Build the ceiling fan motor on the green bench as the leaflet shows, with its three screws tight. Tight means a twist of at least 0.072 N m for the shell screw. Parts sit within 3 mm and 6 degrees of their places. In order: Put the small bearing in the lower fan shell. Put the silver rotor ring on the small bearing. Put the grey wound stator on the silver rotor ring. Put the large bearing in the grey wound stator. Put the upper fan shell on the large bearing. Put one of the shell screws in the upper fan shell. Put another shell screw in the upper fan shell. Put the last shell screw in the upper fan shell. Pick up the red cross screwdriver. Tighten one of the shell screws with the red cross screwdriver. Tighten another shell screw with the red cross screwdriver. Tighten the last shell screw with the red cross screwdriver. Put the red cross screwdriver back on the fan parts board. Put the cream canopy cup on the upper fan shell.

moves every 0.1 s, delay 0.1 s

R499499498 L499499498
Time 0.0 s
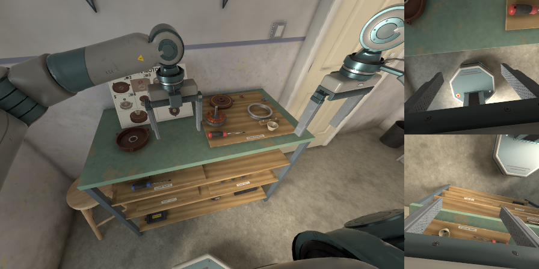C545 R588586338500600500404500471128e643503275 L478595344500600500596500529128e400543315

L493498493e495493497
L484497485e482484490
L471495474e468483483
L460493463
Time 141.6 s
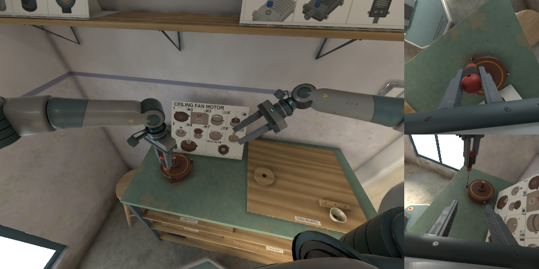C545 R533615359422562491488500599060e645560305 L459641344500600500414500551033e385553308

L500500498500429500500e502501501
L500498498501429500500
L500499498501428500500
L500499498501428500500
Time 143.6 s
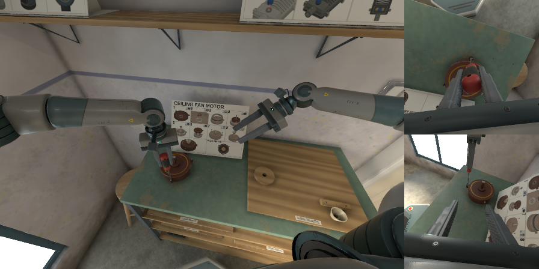C545 R533613359422562491488500599060e645559306 L460640344500600500401500486033e385551309

L499503499500573500500
L499503499500573500500e501503501
L499503499500573500500
L499503499499573500500
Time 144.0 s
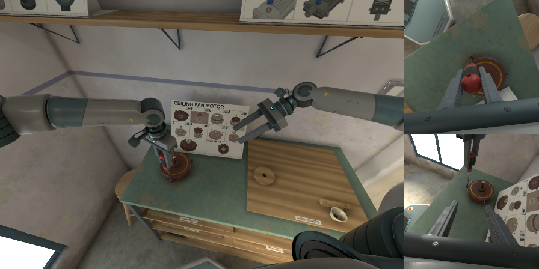C545 R533614359422562491488500599060e645559306 L460641344500600500422499563033e385552308

L499504499499573500500e502500501
L499504499500573500500
L500504499500573500500
L500504498500573500500
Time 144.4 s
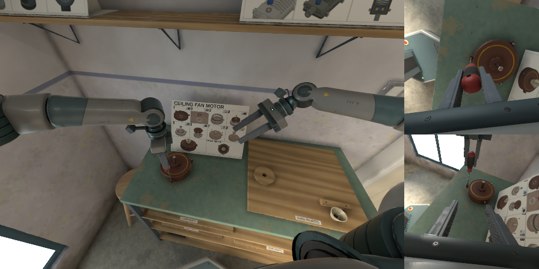C545 R533613359422562491488500599060e645559306 L460640345500600500492500600033e385551309

L500504498500573500500
L500504498500573500500e503503502
L500504498500573500500e503502502
L500504498500573500500e503502502
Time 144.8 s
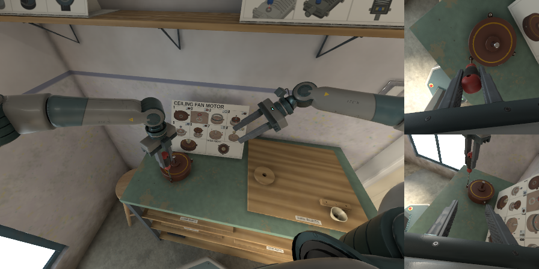C545 R533613359422562491488500599060e645559306 L460640345500600500567500574033e385552309

L500504498500573500500e502501501
L500504498500573500500
L500504497500573500500
L500503497500569500500
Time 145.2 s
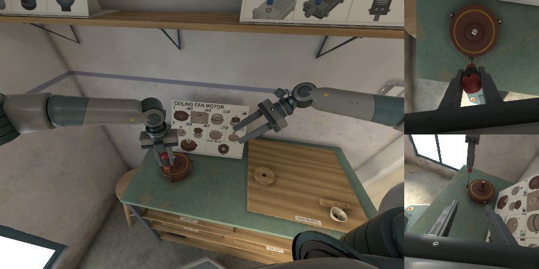C545 R533613360422562491488500599060e645559306 L460640345500600500600500502033e386550309

L500500497500550500500
L499497498500525500500
L499496498500489500500
L499496499500460500500
